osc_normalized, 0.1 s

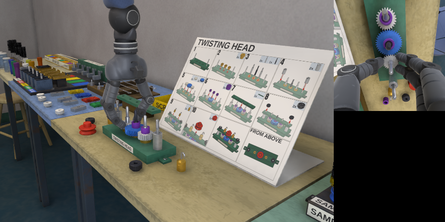R 602 73 57, 0 0 -100, -100 4 0, 25, tips 0 -23 176, 15 24 178, -15 24 178. Base. Camera 316 -657 334, 46 83 -31, 88 -48 0

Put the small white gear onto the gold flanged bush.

[0.003, -0.003, 0.009, 0.000, 0.000, 0.000, 0.63, 0.000, -0.008, 0.001, 0.000, 0.007, 0.000, 0.000, 0.008, 0.001, 0.000, 0.000, 0.000]
